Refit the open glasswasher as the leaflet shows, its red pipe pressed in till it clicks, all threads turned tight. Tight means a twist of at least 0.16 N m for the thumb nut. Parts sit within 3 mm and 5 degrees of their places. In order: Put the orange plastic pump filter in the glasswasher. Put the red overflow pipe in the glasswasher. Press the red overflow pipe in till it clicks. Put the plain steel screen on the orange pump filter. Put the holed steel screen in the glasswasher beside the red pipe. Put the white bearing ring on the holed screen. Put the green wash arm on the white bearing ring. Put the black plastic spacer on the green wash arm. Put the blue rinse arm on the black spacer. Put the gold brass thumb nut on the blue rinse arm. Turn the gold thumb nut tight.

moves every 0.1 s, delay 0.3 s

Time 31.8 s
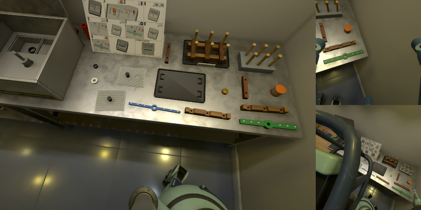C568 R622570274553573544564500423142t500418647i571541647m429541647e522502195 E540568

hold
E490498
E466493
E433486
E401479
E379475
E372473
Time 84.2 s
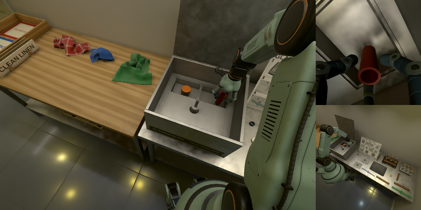C558 R581661366500600500600500506033t500477647i521513647m477513647e563533310 E492558

Rt500519491i478487487m521488487
R500500500501500500500t500533479i461477467m538478468
Rt500539471i455474454m544474456
Ri455474454
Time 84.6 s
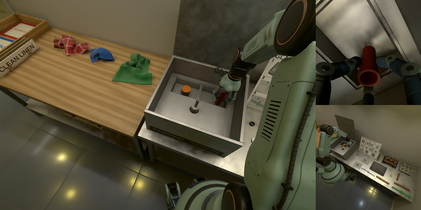C558 R581661366500600500600500506026t500480646i519511647m481511646e563533310 E492558

Rt500538471i455474453m544474455
Rt500537473i457473455m543475457
Rt500532479i461475464m540477466
R500504500t500530481i463476467m538478469
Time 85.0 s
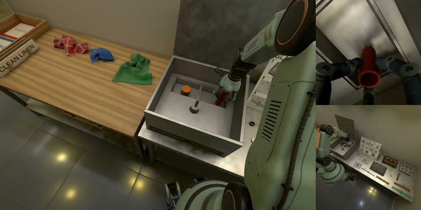C558 R581661366500600501600500506023t500482645i517511646m482510645e564533310 E492558

R500509500i462477467
R500511500
R500514499t500534476i458475460m541476462
R500514499t500538471i455473453m544474455
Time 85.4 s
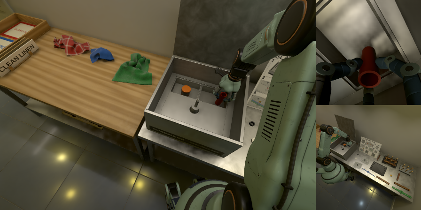C558 R581662366500600501600500506023t500482645i517511646m482511645e564533311 E492558

Rt500541467i453472447m546473449
hold
hold
R500505499
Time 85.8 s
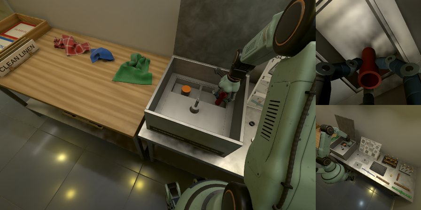C558 R581663366500600501600500506023t500482644i517511645m483511644e564534311 E492558

R500498499
R500498499
hold
Rt500539470i454473450m545474453
R501498499
Rt500533478i460476464m539477466
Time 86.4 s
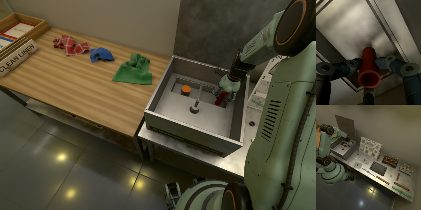C558 R581662366500600501600500506023t500482644i517511645m483511644e563533310 E492558

R500500499t500512494i483490492m516490492
Rt500499500i501500500m499500500
R500501499t500497500i502501500m498501500
Rt500496500i503502500m497502500
Rt500492501i507504500m493504501
Rt500491501i507504500m493504501
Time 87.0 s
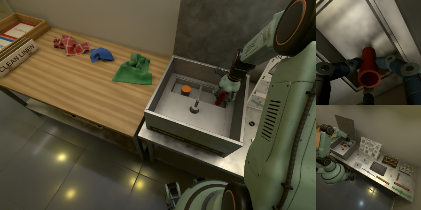C558 R581662366500600501600500506027t500480645i519512647m481511645e563533310 E492558

Rt500494501m495503501
Ri502500500
R500498500
R500488500t500499500
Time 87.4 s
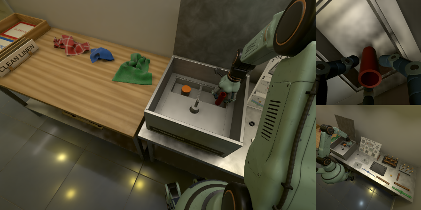C558 R581663366500600500600500506042t500471646i526516646m475515646e564533310 E492558

R499476499
R496467496501496499500
R494465493502492497500
R496462489503488496500
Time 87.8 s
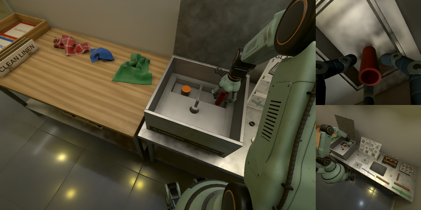C558 R581659365500600501600500506045t500470646i527515646m474515646e563530308 E492558

R499461484504484495500
R506465480504482494500
R512471478503483494500
R517477476503483494500
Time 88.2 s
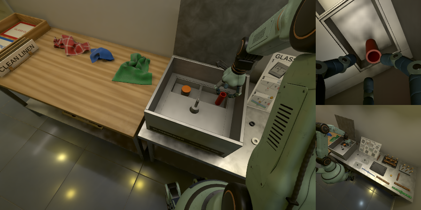C558 R580643362504600505598495520045t500469646i527515646m474515646e558519294 E492558

R521482473503482494500
R525488470502482493500
R528494469502483493500
R529501467501483493500
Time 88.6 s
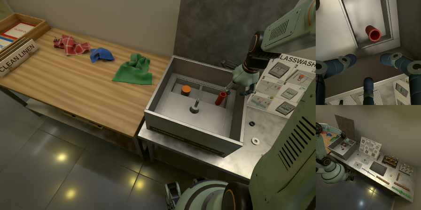C558 R586631352511599513588484545045t500469646i527515646m474515646e556510280 E492558

R529507465499483493500
R529514463498482493500
R528519462496482494500
R528522461494482495500
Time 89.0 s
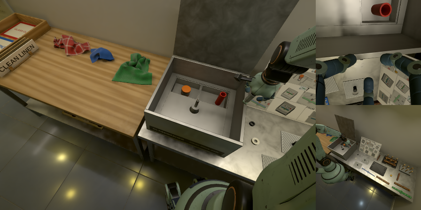C558 R598629338516597520571475566045t500469646i527515646m474515646e556507271 E492558

R527524461492483496500
R525524462491483498500
R525525462491483499500
R524524463491483501500
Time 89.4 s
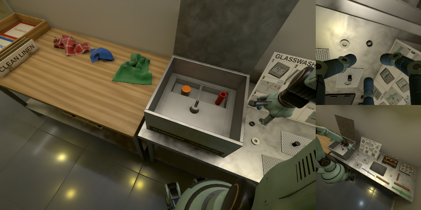C558 R610637321519596518549475583045t500469646i527515646m474515646e562508272 E492558

R522523465491483502500
R520523465492482502500
R519523466493482503500
R519522467494482504500
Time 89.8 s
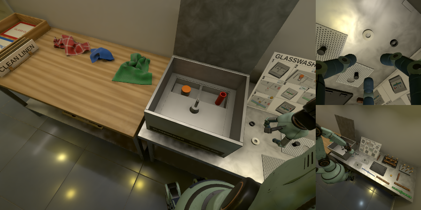C558 R621648305515598510526486596045t500469646i527515646m474515646e574512275 E492558

R518522468495482504500
R517521469496482504500
R515519471497483504500
R511515477498487503500
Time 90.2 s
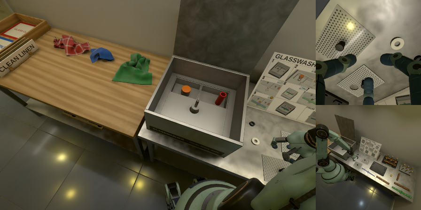C558 R629658290507600504500496600045t500469646i527515646m474515646e588518275 E492558

R508511483498491502500
R504506492499495501500
R501502498
hold
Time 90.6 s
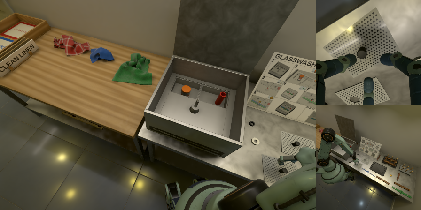C558 R635665278501600501478499597045t500469646i527515646m474515646e599523273 E492558

hold
hold
R502506501500499500500
R503512502t500507498i490495497m509494497
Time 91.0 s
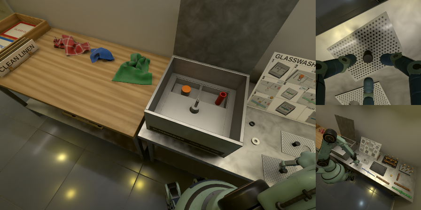C558 R635666277500600500475500597045t500469646i527515646m474515646e600523273 E492558

R502518501499499500500t500502500i498499500m501499500
R501520501t500510497i487493495m513492495
R500522500t500498501i503502501m497502501
R500521500
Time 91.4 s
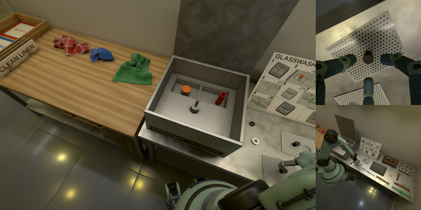C558 R636670277500600500474500597037t500473645i523513645m477513645e603527275 E492558

R500513500t500495502
R500504500
hold
hold
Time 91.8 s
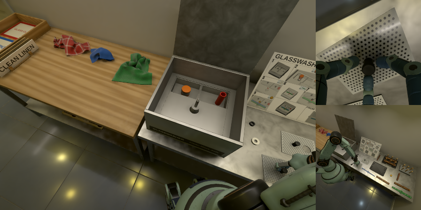C558 R636679277500600499473501596037t500473646i523513646m477513646e609533277 E492558

hold
Rt500506500i496498500m504498500
Rt500512500i491495500m509495500
Rt500512500i491495500m509494500
Rt500510500i490494500m510494500
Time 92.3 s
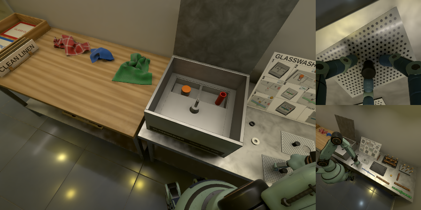C558 R636679277500600499473501596040t500472647i524514646m476514646e609533277 E492558

Rt500505500i496498500m504498500
Rt500500499i496498500m504498500
Rt500507496i491495495m508495495
Rt500521488i475485482m525486482
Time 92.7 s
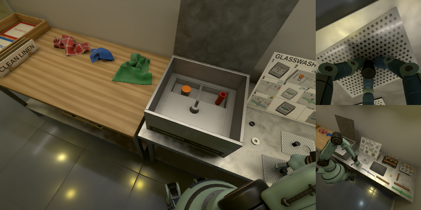C558 R636679277500600499473501596017t500485647i515509647m485508646e609533277 E492558

Rt500530481i467480471m533481471
Rt500524485i472483477m528484478
Rt500523486
Rt500522486i473483478
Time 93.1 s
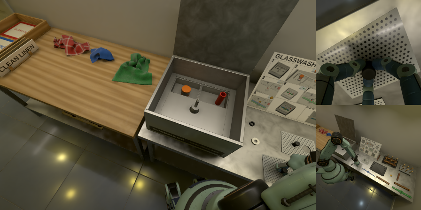C558 R636679277500600499473501596011t500488645i512508645m488507645e609533277 E492558

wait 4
R500499501
hold
hold
hold
R499487502501500499500
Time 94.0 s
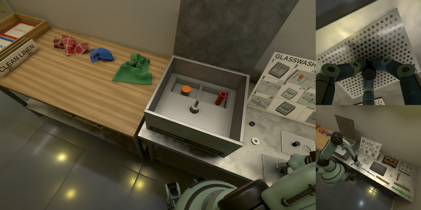C558 R636679277500600499473501596011t500488645i512508645m488507645e609533277 E492558

R496473506501500498500
R491464515501501494500
R486460524501501491500t500524485i471481476m529483477
R483459529502501490500t500526482i468479471m532481472
R481460531502501490500t500529480i465478467m535479468
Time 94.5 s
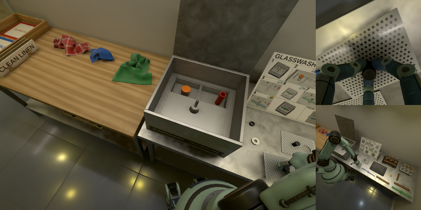C558 R635671280503600500474500596011t500488645i512508645m488507645e599525276 E492558

R481461532502501492500t500530478i464477465m536478466
R481461532503502494500
R481460531504502495500m535479466
R480460531505501496500
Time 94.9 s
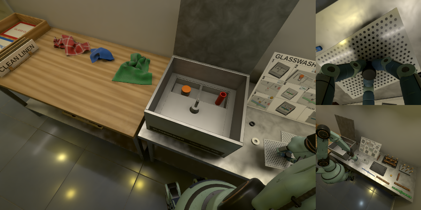C558 R628654293518598503475501597011t500488645i512508645m488507645e577513275 E492558

R480461530506501496500
R479461530508501495500
R478462531510501495500
R477465530511500496500
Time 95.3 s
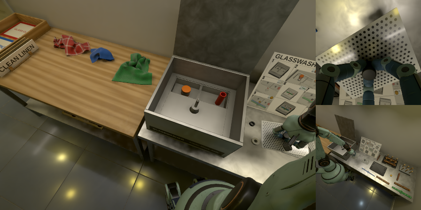C558 R620636307526596509477497597011t500488645i512508645m488507645e559506266 E492558

R474471532513499498500
R470477536514499500500
R468488538513499502500
R466498539512499503500
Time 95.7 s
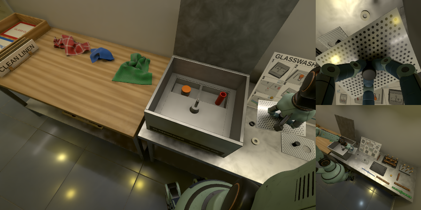C558 R610620321533592523477484596011t500488645i512508645m488507645e547503255 E492558

R464503539511498505500
R462505539509498507500
R461507537505498508500
R460507537501498509500
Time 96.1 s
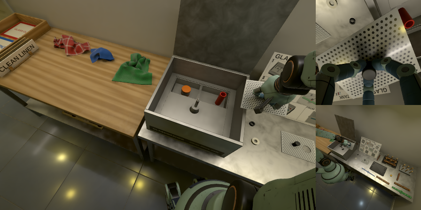C558 R595615338530586540476466591011t500488645i512508645m488507645e547503254 E492558

R459508536494498511500
R458510535489499511500
R457512536486499510500
R459513535485499509500
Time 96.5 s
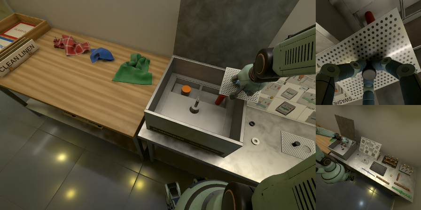C558 R578617354519588545479459589011t500488645i512508645m488507645e549505264 E492558

R460514535484500508500
R461516535484500507500
R465523534486500505500
R471531530488500503500
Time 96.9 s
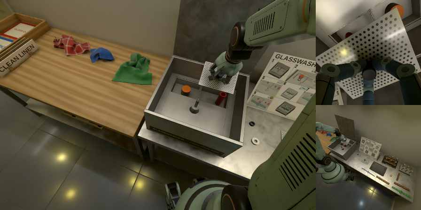C558 R560623368506597525483477596011t500488645i512508645m488507645e549512284 E492558

R479540521491501502500
R487545513495501501500
R494538507498500501500i464478464m535478466
R497527503
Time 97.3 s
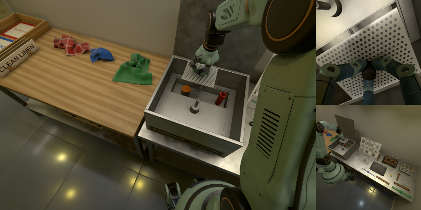C558 R545634381501600504484497599011t500488645i512508645m488507645e546527306 E492558

R499514500500500500500
hold
R500499500
hold
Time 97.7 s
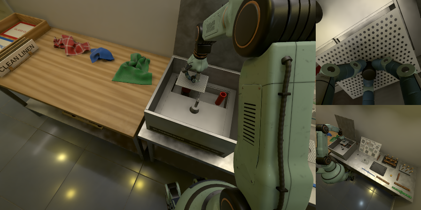C558 R542649384500600500485500599011t500488645i512508645m488507645e545535313 E492558

R499500500
R495505500499500502500
R489511500498500503500
R487513500497500504500
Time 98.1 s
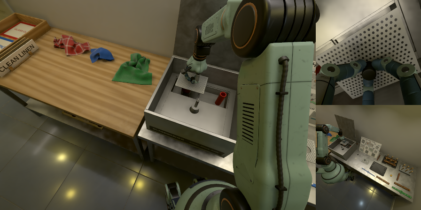C558 R542650384500600500485500599011t500488645i512508645m488507645e545535313 E492558

R488514500497500504500i464477463m536479465
R492516501
R497518500
R500512500
